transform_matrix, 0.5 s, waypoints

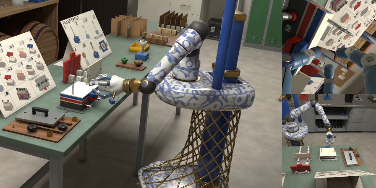R 569 241 966, 83 -52 -19, 16 -10 98, 29, tips 0 -24 147, 19 11 146, -18 11 146. Base. Camera 775 1931 1635, -23 -90 -38, -97 21 8
matrix: 0.526 0.164 0.834 0.569 0.850 -0.101 -0.516 0.241 0.000 0.981 -0.192 0.966; gripper: 0.029; thumb: 0.000 -0.024 0.147; index: 0.019 0.011 0.146; middle: -0.018 0.011 0.146
base: 0.000 0.000 0.000

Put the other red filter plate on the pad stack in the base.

matrix: 0.525 0.363 0.770 0.569 0.851 -0.219 -0.477 0.172 -0.004 0.906 -0.424 1.027; gripper: 0.031; index: 0.020 0.012 0.146; middle: -0.020 0.011 0.146
